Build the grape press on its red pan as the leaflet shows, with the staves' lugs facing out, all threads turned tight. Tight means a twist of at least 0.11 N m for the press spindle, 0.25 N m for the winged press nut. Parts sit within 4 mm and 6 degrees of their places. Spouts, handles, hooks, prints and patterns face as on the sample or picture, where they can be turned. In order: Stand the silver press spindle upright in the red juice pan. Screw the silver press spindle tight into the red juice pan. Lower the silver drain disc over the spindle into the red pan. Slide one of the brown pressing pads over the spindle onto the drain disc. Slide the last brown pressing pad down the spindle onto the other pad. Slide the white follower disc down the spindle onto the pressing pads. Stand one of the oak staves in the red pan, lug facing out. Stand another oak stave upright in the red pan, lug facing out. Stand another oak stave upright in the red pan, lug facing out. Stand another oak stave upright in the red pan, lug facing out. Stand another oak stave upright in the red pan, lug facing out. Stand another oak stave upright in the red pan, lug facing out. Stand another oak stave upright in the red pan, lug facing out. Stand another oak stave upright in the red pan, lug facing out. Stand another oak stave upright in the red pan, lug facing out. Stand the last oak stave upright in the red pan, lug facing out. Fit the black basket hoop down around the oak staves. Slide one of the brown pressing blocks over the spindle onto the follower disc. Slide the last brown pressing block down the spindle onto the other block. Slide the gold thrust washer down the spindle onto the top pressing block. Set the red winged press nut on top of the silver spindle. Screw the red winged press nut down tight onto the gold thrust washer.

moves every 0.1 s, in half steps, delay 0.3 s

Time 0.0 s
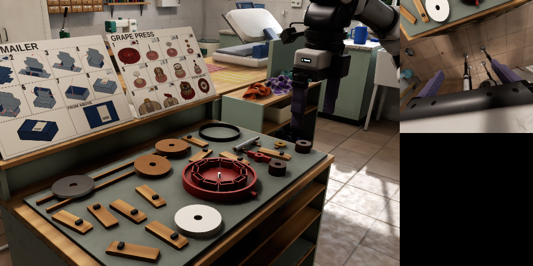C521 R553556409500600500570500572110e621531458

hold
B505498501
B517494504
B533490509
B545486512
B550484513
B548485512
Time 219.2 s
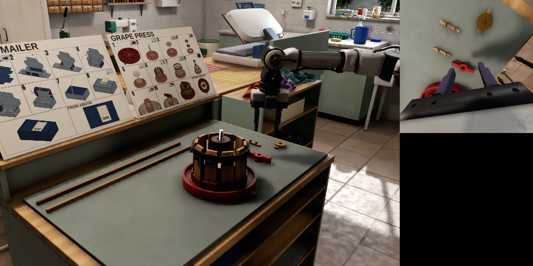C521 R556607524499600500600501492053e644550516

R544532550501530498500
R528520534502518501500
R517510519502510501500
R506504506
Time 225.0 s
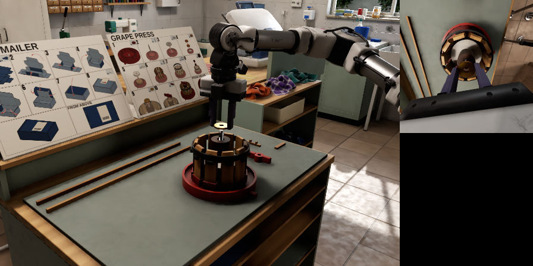C521 R515586476500600500590501457037e599537508

R500516500
R500522500
R500526500
R500524500499500502500
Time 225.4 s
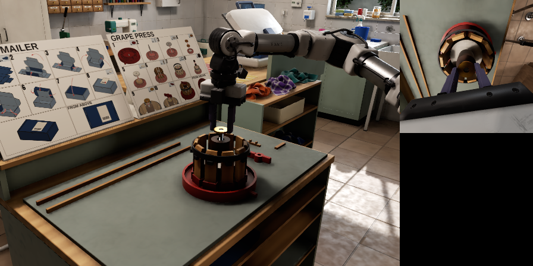C521 R515589476500600500590501457037e599538508

R500516500
hold
hold
hold
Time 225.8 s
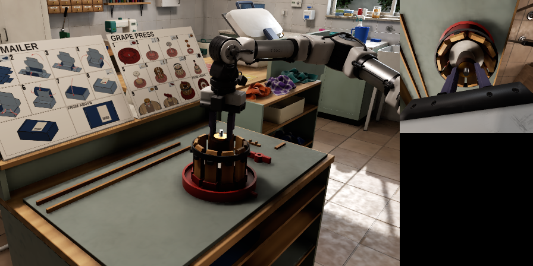C521 R515594476499600500590501457037e599540509

R500500500500500500510
hold
hold
hold
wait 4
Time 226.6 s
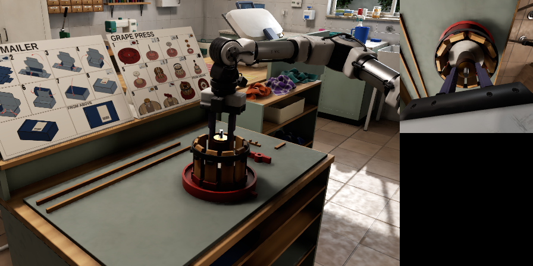C521 R515594476499600500590501457048e600541509

R501494503500498500500
R502486505500494500500
R512480513500482500500
R523480523500468500500
R535486538500450500500
R544494548501436498500
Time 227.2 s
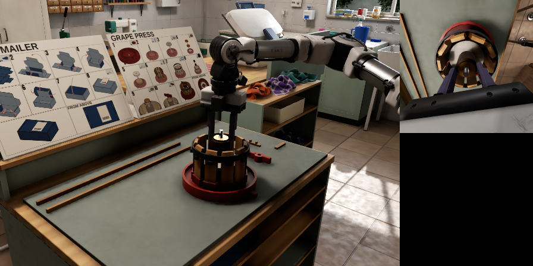C521 R515592477499600500592501460047e601540509

R550504555501428498500
R552512557500424500500
R553522560500422500500
R553532558500422500500
